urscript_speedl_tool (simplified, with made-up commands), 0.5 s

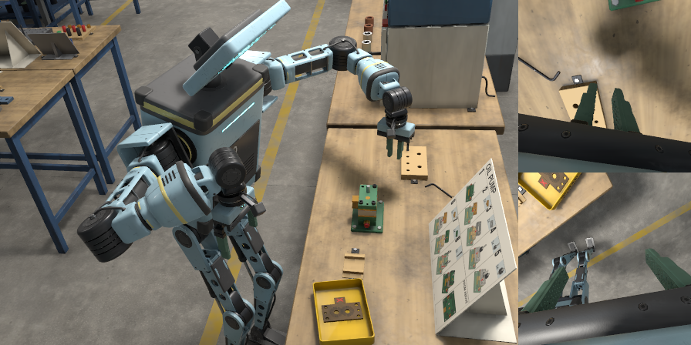R -148 876 943, 0 100 0, -52 0 -85, 110. L 337 1065 1492, 0 100 -1, -81 0 58, 23. Base. Camera 1196, -7 59 81, 99 11 0

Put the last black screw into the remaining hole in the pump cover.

right: speedl(in_tool([0.000, 0.000, 0.000, 0.00, 0.00, 0.00]), a=5)
right: rq_move(0)
left: speedl(in_tool([-0.202, 0.020, 0.031, 0.00, 0.00, -1.91]), a=5)
left: rq_move(202)
set_base([0.000, 0.000, 0.000])
